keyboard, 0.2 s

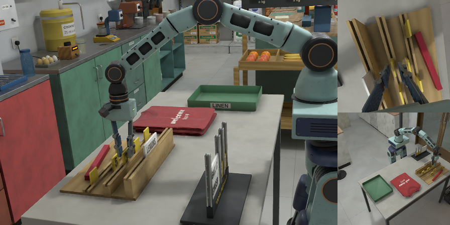R -195 587 1309, 0 100 -2, -95 1 31, 28. Base. Camera 1498, -2 33 94, 100 7 0

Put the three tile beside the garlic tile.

> x28
